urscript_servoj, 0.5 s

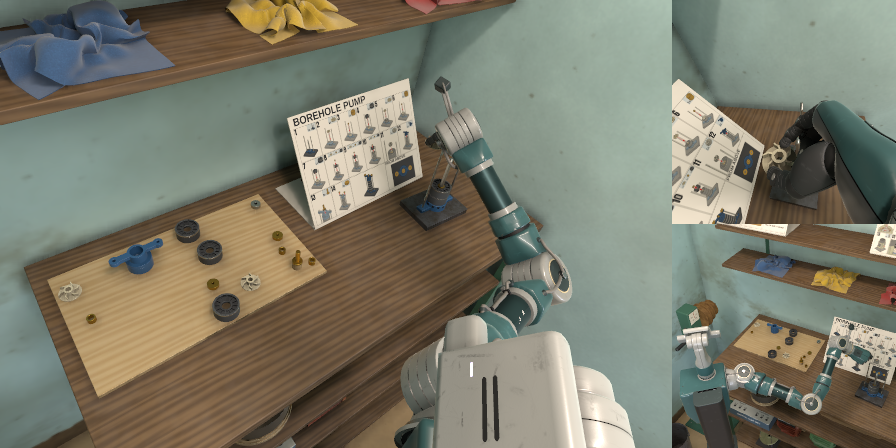R joints 112 130 -76 95 -146 89 -78, 77 -808 268, 41 -49 -77, -77 -64 -1, 15, tips 15 27 124, 15 69 125, 6 45 65, -10 42 58, -21 41 53. Torso joints 720. Base. Camera 226 129 886, 4 -69 -72, -98 -18 12
servoj([1.9556, 2.2608, -1.3277, 1.6600, -2.5487, 1.5537, -1.3668])
rq_move(216)
set_thumb([0.015, 0.027, 0.124])
set_index([0.015, 0.069, 0.125])
set_middle([0.006, 0.045, 0.065])
set_ring([-0.010, 0.042, 0.058])
set_little([-0.021, 0.041, 0.053])
set_torso([0.720])
set_base([0.000, 0.000, 0.0000])

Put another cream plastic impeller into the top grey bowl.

servoj([1.9106, 2.2533, -1.2803, 1.4246, -2.5683, 1.4200, -1.4429])
rq_move(255)
set_thumb([0.016, 0.037, 0.122])
set_index([0.017, 0.059, 0.123])
set_middle([0.006, 0.045, 0.063])
set_ring([-0.010, 0.043, 0.057])
set_little([-0.022, 0.042, 0.052])
set_base([0.000, 0.000, 0.0002])
